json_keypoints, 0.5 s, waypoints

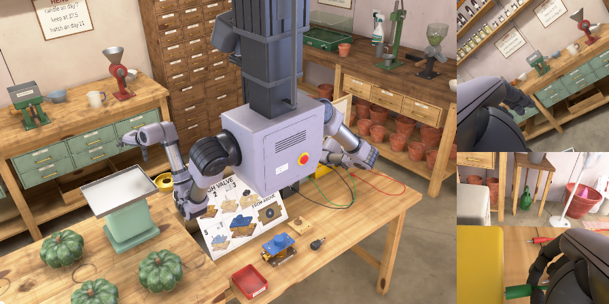R 277 -662 827, 36 -8 -93, -46 -88 -10, 0, tips 12 40 106, 21 52 110, 5 45 62, -12 42 56, -28 39 51. L 515 314 1219, 35 7 -94, -91 -22 -35, 96, tips 15 12 123, 26 -105 124, 5 -106 125, -16 -106 122, -40 -102 103. Base. Camera -862 669 2066, 72 -42 -55, -54 -84 -8
{"right": {"points": [233.9, -651.6, 938.9, 281.7, -652.8, 828.4, 272.5, -670.5, 826.4], "thumb": [11.7, 40.1, 106.5], "index": [21.3, 52.2, 110.1], "middle": [5.0, 44.9, 62.5], "ring": [-11.7, 42.1, 56.1], "little": [-27.6, 39.5, 51.3]}, "left": {"points": [473.0, 305.2, 1331.1, 462.0, 300.9, 1198.3, 567.4, 326.5, 1239.4], "thumb": [15.0, 12.0, 123.1], "index": [25.9, -105.4, 124.4], "middle": [5.0, -106.2, 125.3], "ring": [-16.1, -106.3, 121.7], "little": [-39.7, -102.0, 103.2]}, "base": [0.0, 0.0, 0.000]}

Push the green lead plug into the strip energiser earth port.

{"right": {"points": [250.4, -651.9, 941.0, 299.6, -652.4, 831.1, 290.6, -670.1, 829.0], "thumb": [19.2, 59.3, 94.7], "index": [19.2, 28.7, 91.0], "middle": [5.0, 44.9, 62.4], "ring": [-11.7, 42.9, 56.1], "little": [-27.5, 40.2, 50.5]}, "left": {"points": [475.8, 305.9, 1332.8, 465.1, 301.8, 1200.0, 570.5, 327.3, 1241.4]}, "base": [0.1, 0.0, 0.000]}
